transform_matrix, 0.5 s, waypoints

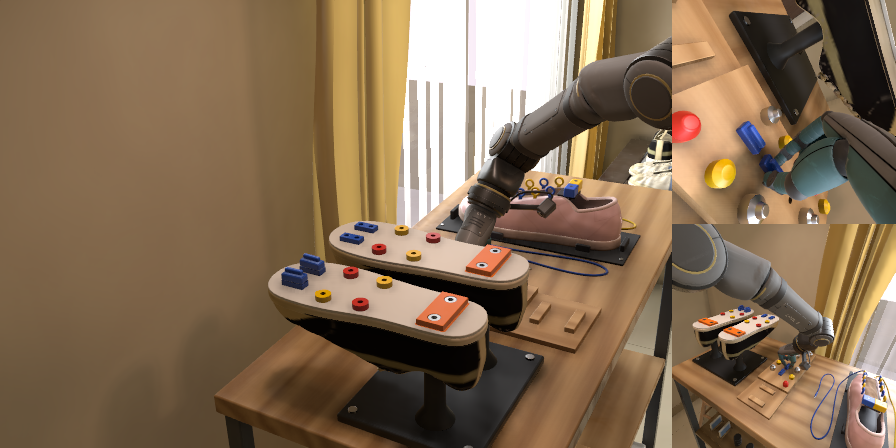R 558 -101 30, 27 0 -96, 2 100 0, 2, tips 13 28 104, 13 50 105, 5 37 61. Base. Camera 142 851 612, 50 -76 -42, -85 -53 -6
matrix: -0.962 0.018 0.274 0.558 0.017 1.000 -0.003 -0.101 -0.274 0.001 -0.962 0.030; gripper: 0.002; thumb: 0.013 0.028 0.104; index: 0.013 0.050 0.105; middle: 0.005 0.037 0.061
base: 0.000 0.000 0.000

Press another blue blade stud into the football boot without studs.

matrix: -0.962 0.018 0.273 0.560 0.017 1.000 -0.004 -0.099 -0.273 0.001 -0.962 0.056; gripper: 0.000; thumb: 0.015 0.045 0.098; index: 0.016 0.034 0.099; middle: 0.005 0.037 0.055
